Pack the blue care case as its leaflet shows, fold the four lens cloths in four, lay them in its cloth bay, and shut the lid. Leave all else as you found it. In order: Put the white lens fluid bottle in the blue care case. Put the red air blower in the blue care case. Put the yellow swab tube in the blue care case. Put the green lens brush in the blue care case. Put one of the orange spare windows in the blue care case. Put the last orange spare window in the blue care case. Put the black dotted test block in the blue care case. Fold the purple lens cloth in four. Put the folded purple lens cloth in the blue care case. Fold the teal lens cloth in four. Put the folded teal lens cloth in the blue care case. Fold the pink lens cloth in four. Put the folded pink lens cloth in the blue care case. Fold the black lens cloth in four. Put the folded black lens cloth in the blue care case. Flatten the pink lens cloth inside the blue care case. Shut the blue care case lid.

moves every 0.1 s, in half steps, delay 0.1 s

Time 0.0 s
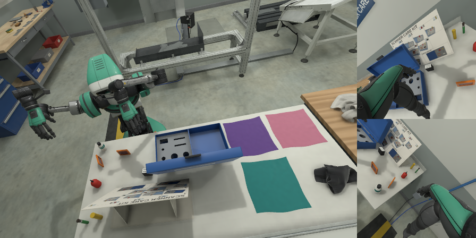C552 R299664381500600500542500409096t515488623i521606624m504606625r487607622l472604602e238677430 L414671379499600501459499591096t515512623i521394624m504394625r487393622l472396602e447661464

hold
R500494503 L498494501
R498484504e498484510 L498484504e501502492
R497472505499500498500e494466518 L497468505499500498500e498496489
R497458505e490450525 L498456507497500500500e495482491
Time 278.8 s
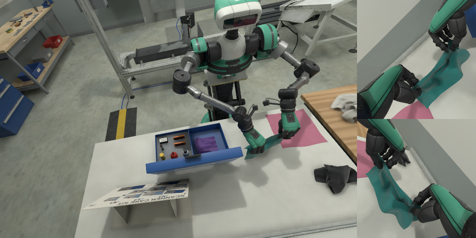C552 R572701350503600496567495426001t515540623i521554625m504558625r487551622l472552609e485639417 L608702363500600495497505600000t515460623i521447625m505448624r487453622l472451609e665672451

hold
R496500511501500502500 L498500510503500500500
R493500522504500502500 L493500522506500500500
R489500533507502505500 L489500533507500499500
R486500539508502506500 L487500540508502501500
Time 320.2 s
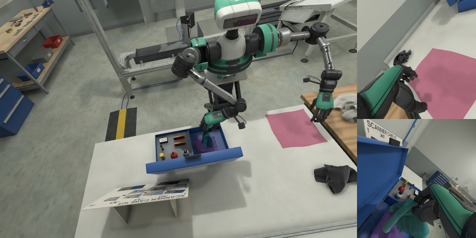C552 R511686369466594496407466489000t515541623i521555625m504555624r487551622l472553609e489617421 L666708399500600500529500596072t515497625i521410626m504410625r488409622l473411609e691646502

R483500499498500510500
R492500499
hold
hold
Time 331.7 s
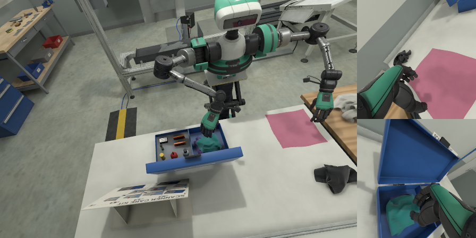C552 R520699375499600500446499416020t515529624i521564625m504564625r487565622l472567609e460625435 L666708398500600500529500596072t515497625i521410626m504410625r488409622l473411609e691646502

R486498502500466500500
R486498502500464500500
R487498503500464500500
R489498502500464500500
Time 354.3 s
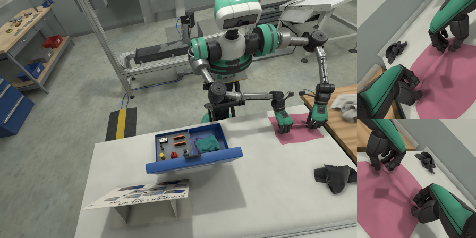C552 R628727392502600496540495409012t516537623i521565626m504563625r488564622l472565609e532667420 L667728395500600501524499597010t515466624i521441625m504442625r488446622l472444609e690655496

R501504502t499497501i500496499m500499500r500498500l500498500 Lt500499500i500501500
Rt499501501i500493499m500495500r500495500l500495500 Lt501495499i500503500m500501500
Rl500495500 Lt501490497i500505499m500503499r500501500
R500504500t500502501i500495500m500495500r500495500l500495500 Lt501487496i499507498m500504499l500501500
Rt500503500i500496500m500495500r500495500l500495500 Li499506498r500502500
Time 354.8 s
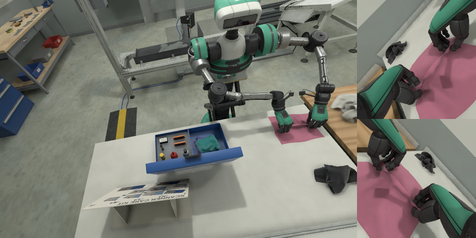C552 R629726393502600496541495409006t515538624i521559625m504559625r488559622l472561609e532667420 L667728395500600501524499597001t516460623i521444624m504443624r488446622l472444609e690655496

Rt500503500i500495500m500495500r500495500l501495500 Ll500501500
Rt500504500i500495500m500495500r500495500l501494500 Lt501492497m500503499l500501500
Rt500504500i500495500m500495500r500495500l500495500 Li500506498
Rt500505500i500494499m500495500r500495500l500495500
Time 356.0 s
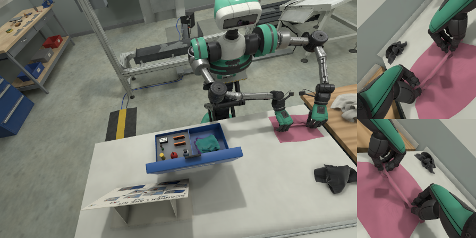C552 R629726392502600496541495409000t515540625i522554626m504551626r487547622l472549609e532667420 L667728395500600501524499597000t516459623i521445625m504445624r488449622l472447609e690655496

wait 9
Rt500496500
hold
Rt502496500
Rt502494500
Rt502492500
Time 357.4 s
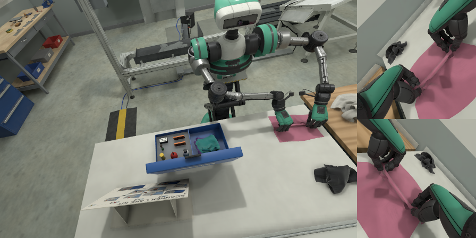C552 R629726392502600496540495409000t515536625i521550625m504548625r487547622l472549609e532667420 L667728395500600501524499597000t516459623i521445625m504445624r488449622l472447609e690655496

Rt502489501
Rt501488501
Rt500488501
Rt500488501
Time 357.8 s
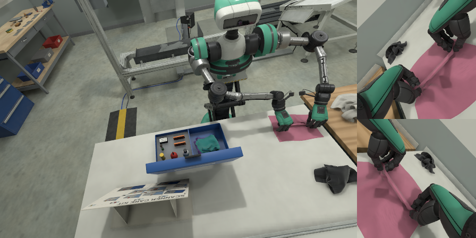C552 R629726392502600496540495409002t516528625i520544623m505546623r487547622l472549609e532667420 L667728395500600501524499597000t516459623i521445625m504445624r488449622l472447609e690655496

Rt499488501
Rt499488500
hold
Rt500494500
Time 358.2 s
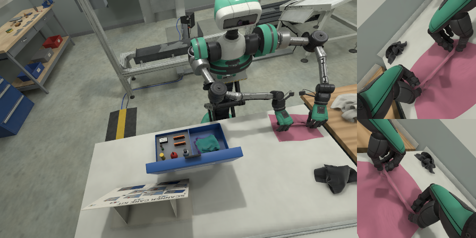C552 R629726392502600496540496409011t515519625i520542622m505546623r487547622l472549609e532667420 L667728395500600501524499597000t516459623i521445625m504445624r488449622l472447609e690655496

Rt501502501
Rt502505501
R498506501499500498500t502505501
R500508500t502505501
R500508500496500498500t502505500
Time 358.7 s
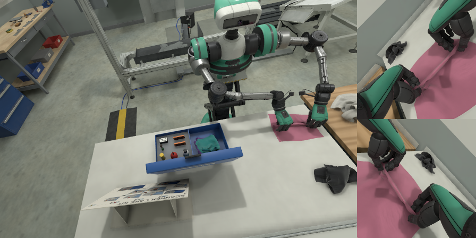C552 R628726393502600496541495409010t516519626i520542622m505546623r487547622l472549609e532667420 L667728395500600501524499597000t516459623i521445625m504445624r488449622l472447609e690655496

Rt502504500
Rt502501500
R500510497497500500500t501499500
Rt501498500
R500512500497500500500t501497500
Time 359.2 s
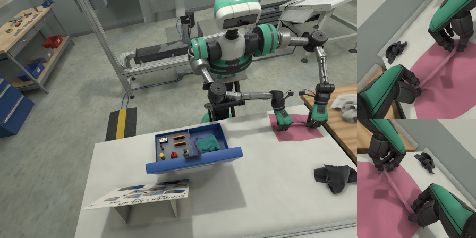C552 R629726393503600494541494409009t516520626i520542622m505546623r487547622l472549609e532667420 L667728395500600501524499597000t516459623i521445625m504445624r488449622l472447609e690655496

R500512500496500498500
hold
hold
R498512501497500500500t501499500
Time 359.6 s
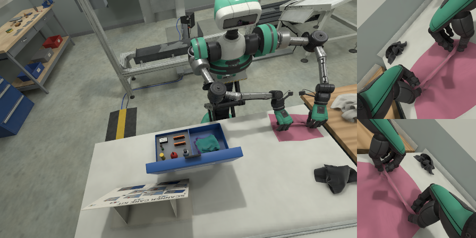C552 R629726393503600493541492409010t515519626i520542622m505546623r487547622l472549609e532667420 L667728395500600501524499597000t516459623i521445625m504445624r488449622l472447609e690655496

Rt501500500
Rt502501500
R499512498t502503500
Rt502504500
Rt502505500
R500510497t502505500
R500504497
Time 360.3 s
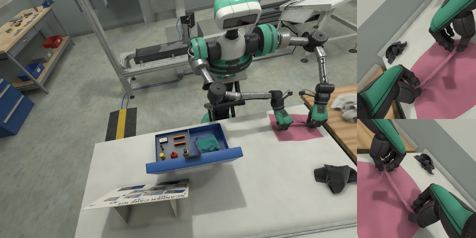C552 R628726393503600493541492409008t516522626i520542622m505546623r487547622l472549609e531667420 L667728395500600501524499597000t516459623i521445625m504445624r488449622l472447609e690655496

R500500497
Rt501500500
Rt497495500
Rt495494500 L500500500
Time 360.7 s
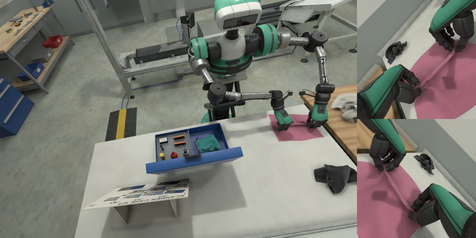C552 R628726393503600492541492409005t517524626i520542622m505546623r487547622l472549609e531667420 L667728395500600501524499597000t516459623i521445625m504445624r488449622l472447609e690655496

hold
Rt497496499
Rt497488500
Rt497488499
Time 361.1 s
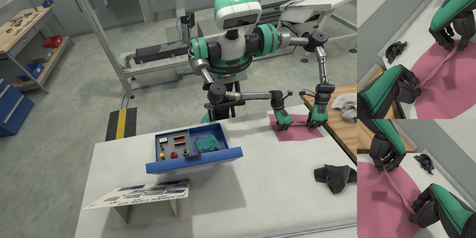C552 R628726393503600492541491409010t512519625i520542622m505546623r487547622l472549609e531667420 L667728395500600501524499597000t516459623i521445625m504445624r488449622l472447609e690655496

Rt498488499
Rt499489499
Rt499495500
Rt499499500
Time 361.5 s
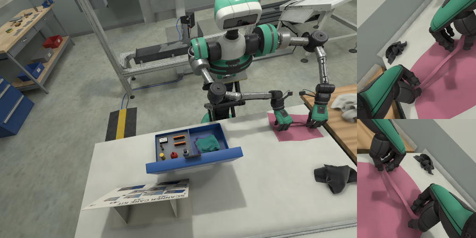C552 R628726393503600492541491409024t510505624i520542622m505546623r487547622l472549609e531667420 L667728395500600501524499597000t516459623i521445625m504445624r488449622l472447609e690655496

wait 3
R500504500
hold
R500506500t500499500
Rt501499501
Rt503501501
Rt504500501
Rt503497500
R499502498t503495500
R500498500t502493499
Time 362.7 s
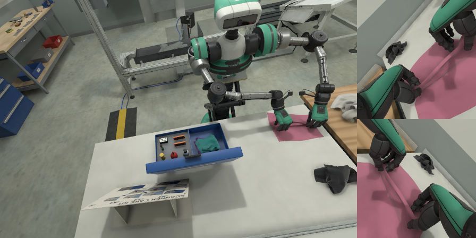C552 R628726393503600493541492409024t511505625i520542622m505546623r487547622l472549609e531667420 L667728395500600501524499597000t516459623i521445625m504445624r488449622l472447609e690655496

R500494500t500496499
R500490500t497501500
Rt497504500
Rt498504500
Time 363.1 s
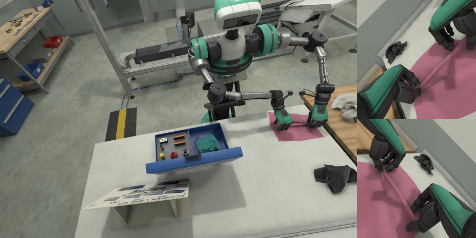C552 R628725392503600492541491409027t511502625i520542622m505546623r487547622l472549609e531666420 L667728395500600501524499597000t516459623i521445625m504445624r488449622l472447609e690655496

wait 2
Rt499496500
Rt499502501
Rt499502501
Rt499500501
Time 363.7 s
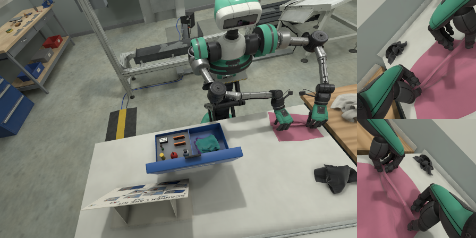C552 R628724392503600492541491409024t509505625i520542622m505546623r487547622l472549609e531666420 L667728395500600501524499597000t516459623i521445625m504445624r488449622l472447609e690655496

Rt500497500
Rt499495499
Rt499493499
Rt499495499
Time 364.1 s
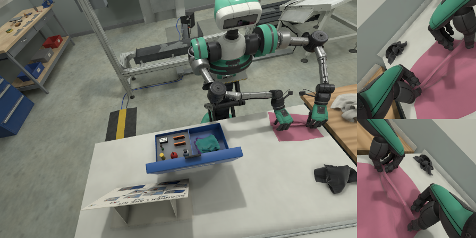C552 R628724392503600492541491409030t508499625i520542622m505546623r487547622l472549609e531666420 L667728395500600501524499597000t516459623i521445625m504445624r488449622l472447609e690655496

Rt499496499
Rt500495499
hold
hold
R500502500
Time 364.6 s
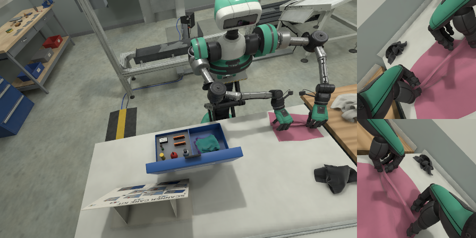C552 R628724392503600492541491409037t507492624i520542622m505546623r487547622l472549609e531666420 L667728395500600501524499597000t516459623i521445625m504445624r488449622l472447609e690655496

R500506500
R500508500
R500508500
hold
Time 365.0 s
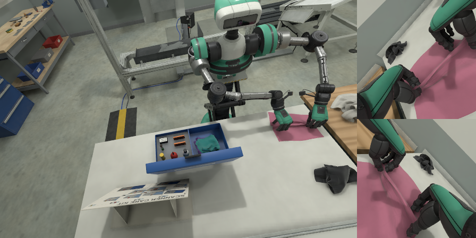C552 R628726392503600492541491409037t507492623i520542622m505546623r487547622l472549609e531667420 L667728395500600501524499597000t516459623i521445625m504445624r488449622l472447609e690655496

hold
R500502500
R500504500
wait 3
Rt502511502
Rt502516503
hold
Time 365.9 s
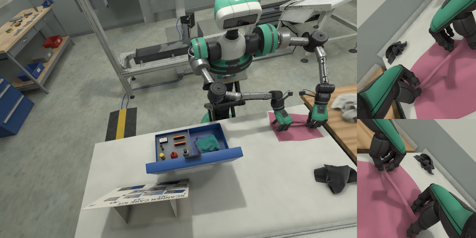C552 R629726393503600493541492409034t507495624i520542622m505546623r487547622l472549609e531667420 L667728395500600501524499597000t516459623i521445625m504445624r488449622l472447609e690655496

Rt503515502
Rt503516501
Rt503516501
Rt504516500
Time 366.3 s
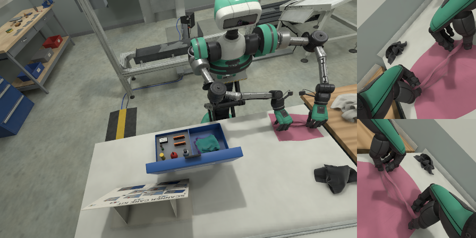C552 R629726393503600493541492409019t508510626i520542622m505546623r487547622l472549609e531666420 L667728395500600501524499597000t516459623i521445625m504445624r488449622l472447609e690655496

Rt505516499
Rt506515499
Rt506515498
Rt506515497
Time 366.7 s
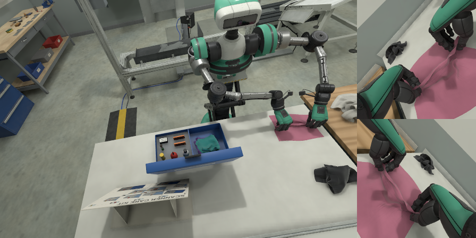C552 R629726393503600493541492409002t512527626i520542622m505546623r487547622l472549609e531667420 L667728395500600501524499597000t516459623i521445625m504445624r488449622l472447609e690655496

Rt505514496
R500504500t505513497
Rt502509498
Rt500506500
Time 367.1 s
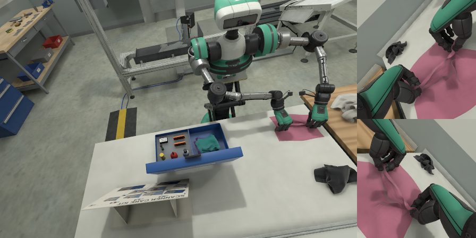C552 R629726393503600492541491409000t515533625i521546624m505547624r487547622l472549609e531667420 L667728395500600501524499597000t516459623i521445625m504445624r488449622l472447609e690655496

Rt500502500i500504502m499502502
R500502500t500505499i500502501m499502501
R499500498t501511497i500497499m500499500
Rt502516495i499493497m501497498
Rt502517494i499492497m501496498
Rm500496498
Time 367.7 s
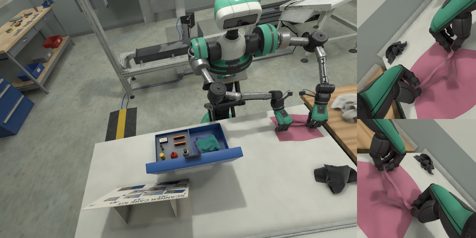C552 R628726392503600492541491409000t515536625i521548625m505548625r487547622l472549609e531667420 L667728395500600501524499597000t516459623i521445625m504445624r488449622l472447609e690655496

hold
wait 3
R500490500503500500500 L500490503
R500480503507500502500 L500480503
R498468501511500504500 L501464504
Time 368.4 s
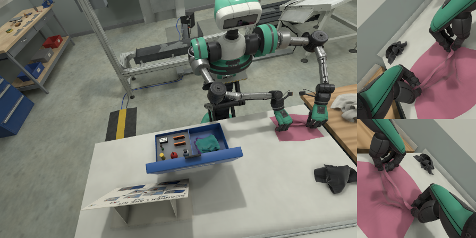C552 R628725392503600493541493409000t515536624i521548625m504547625r487547622l472549609e531666420 L667727395500600501524499597000t516459623i521445625m504445624r488449622l472447609e690654496

R498460501514500507500 L500456506499498498500
R494454500 L497450505
R493452501 L494452505500498500500
R490452501500498500500e488486492 L493450504
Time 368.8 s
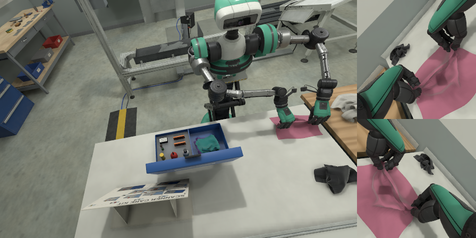C552 R627716393500600500541500409000t515536624i521548625m504547625r487547622l472549609e531661418 L667717396500600500523500597000t516459623i521445625m504445624r488449622l472447609e691650499

R492450499 L490450503500498500500
R493452501500498500500 L490452503500498500500
R492452499501498502500 L490452503500498500500
R492454499e491468492 L493456504500498500500
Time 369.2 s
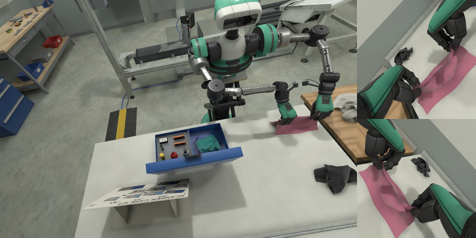C552 R626707393500600500542500409000t515536624i521548625m504547625r487547622l472549609e529658417 L665708396500600500522500598000t516459623i521445625m504445624r488449622l472447609e691647501

R492458499500498500500e491460492 L493460504
R493466501e492466494 L494466502501498502500
R496474501500498500500 L494474502
hold
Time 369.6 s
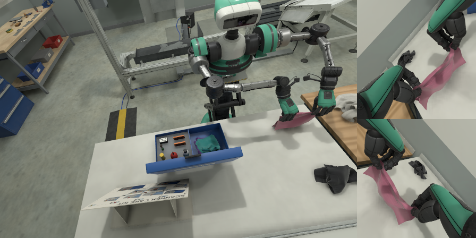C552 R624699393500600500544500410000t515536624i521548625m504547625r487547622l472549609e527651416 L664700397500600500521500598000t516459623i521445625m504445624r488449622l472447609e691646501

R500494500
hold
L500498500
hold
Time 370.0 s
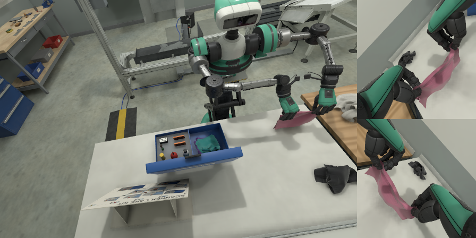C552 R624698393499600500544500410000t515536624i521548625m504547625r487547622l472549609e527651416 L663699397500600501521499598000t516459623i521445625m504445624r488449622l472447609e691646501

hold
hold
hold
hold
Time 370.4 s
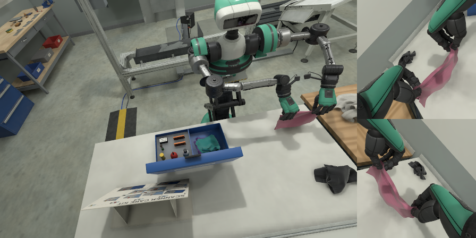C552 R624698393499600500544500410000t515536624i521548625m504547625r487547622l472549609e527651416 L663699397500600501521499598000t516459623i521445625m504445624r488449622l472447609e691646501

hold
hold
hold
hold
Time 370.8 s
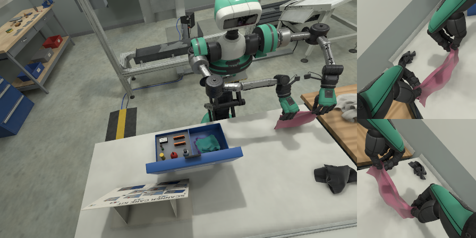C552 R624698393499600500544500410000t515536624i521548625m504547625r487547622l472549609e527651416 L663699397500600501521499598000t516459623i521445625m504445624r488449622l472447609e691646501

hold
hold
hold
hold
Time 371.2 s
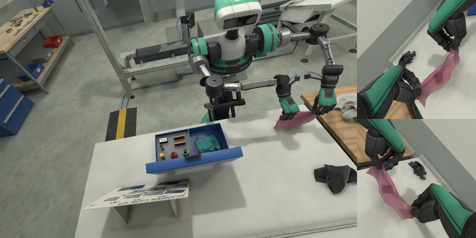C552 R624698393499600500544500410000t515536624i521548625m504547625r487547622l472549609e527651416 L663699397500600501521499598000t516459623i521445625m504445624r488449622l472447609e691646501

hold
hold
R486500502503500500500 L486500502502498499500
R471500504504498502500 L471498504
R454498505505496503500 L454496508506496498500
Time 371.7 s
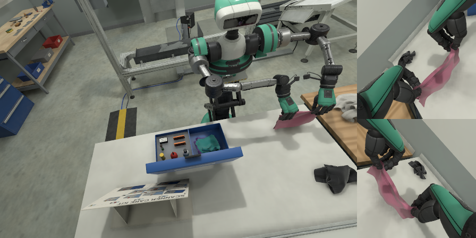C552 R622698393499600502544502410000t515536624i521548625m504547625r487547622l472549609e525651415 L661699397500600501520499598000t516459623i521445625m504445624r488449622l472447609e691647501

R443496504508496503500 L442496513509496498500
R433496505510496505500 L431496515510494499500
R427496507510494505500 L425496514510494499500
R426496509510494505500 L422496514511494498500
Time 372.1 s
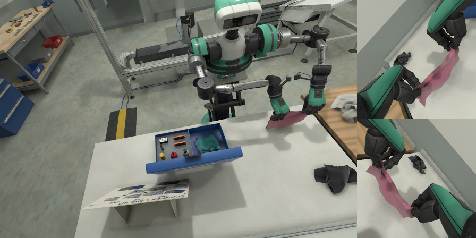C552 R609698395496600507547508412000t515536624i521549625m504547625r487547622l472549609e512651413 L648699400501600508516492598000t516459623i521445625m504445624r488449622l472447609e690651495

R424498507511494506500 L422498514511496498500
R424498507511494506500 L422498514511496498500
R424498507511494506500 L422498514511494498500
R425498504511496506500 L422498514511494498500
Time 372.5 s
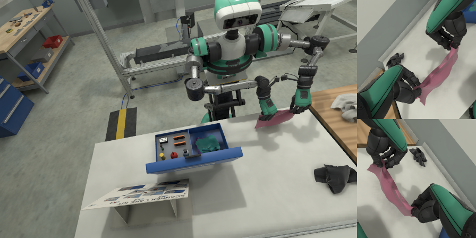C552 R593697396492599513551516415000t515537624i521549625m504547625r487547622l472549609e498650414 L632698403502599516512484598000t516459623i521445625m504445624r488449622l472447609e688659484

R425498504511494506500 L423498511511494498500e475526432
R425500501512494505500 L423500511513494500500e467526428
R425502499512492508500e443506517 L423500508513494500500
R425502496513492510500t502516495 L421502507514492498500
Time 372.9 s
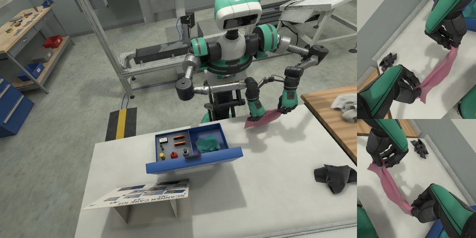C552 R577697396487597520553524419000t515537624i521549625m504547625r487547622l472549609e485651417 L616698406501597525508475597000t516459623i521445625m504445624r488449622l472447609e682665470

R425502496513492510500 L422502504514492498500m500503499
R425504493512492508500 L422504504514492498500
R428506493512492508500 L425506504513492500500
R442514494511492506500 L439514503513494500500
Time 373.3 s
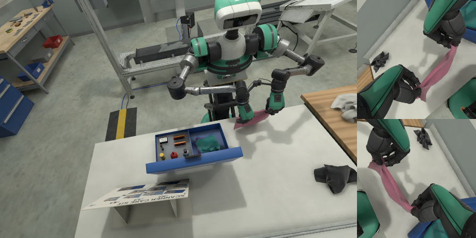C552 R562698395480594527556534425000t515537624i521549625m504547625r487547622l472549609e475651421 L600699407501594534502466594000t516459623i521445625m504445625r488449622l472447609e670670455

R459524493509494508500 L457524500511496501500
R479534494508498506500 L479534497508496501500
R495538494505500506500 L493538495507498502500
R502536496504500505500 L500536497506500500500
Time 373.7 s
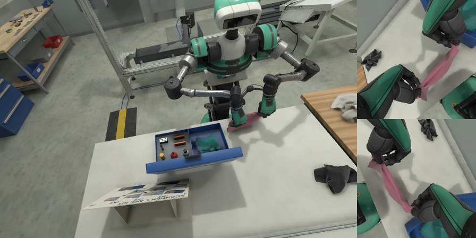C552 R556704394475591532556541428000t515537624i521549625m504548625r487547622l472549609e473653422 L594705406500591541500459591000t516459623i521445625m504445625r488449622l473447609e665673451

R502530496503500503500 L502530496
R502520487 L505520488503500500500
R506512479 L507512478
R511508472 L509508471500500500500
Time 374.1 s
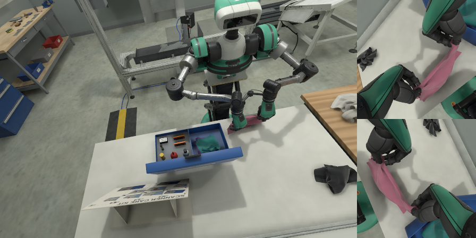C552 R557709392474591533556542429000t515537624i521549625m504548625r487547622l472549609e475655421 L595710404500590543500457590000t516459623i521445625m504445625r488449622l472447609e665674452

R511510470 L511510470
R511510470 L511510470
R511510470 L511510470
R511510470 L511510470
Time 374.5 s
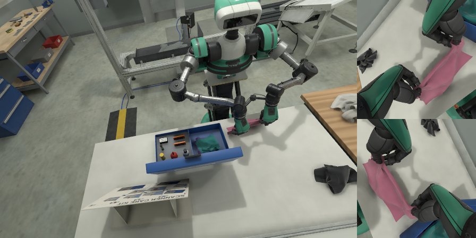C552 R559711385474590534556543429000t515537624i521549625m504548625r487547622l472549609e479656419 L597712398500590543500457590000t516459623i521445625m504445625r488449622l473447609e663674450

R511510470 L511510470
R509510471 L511510470
R509510471 L511510470
R509512471 L511510470
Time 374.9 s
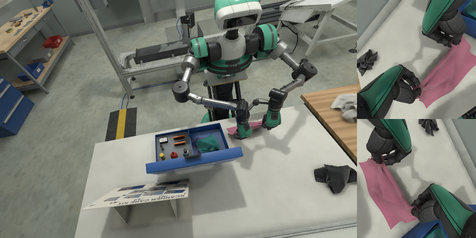C552 R561713379474590534556543429000t515537624i521549625m504548625r487547622l472549609e484657418 L600715391500590543500457590000t516459623i521445625m504445625r488449622l472447609e662675449

R511512470 L509510471
R509514471 L508512472e495494491
R509514474 L509516474
R508518475 L509518474
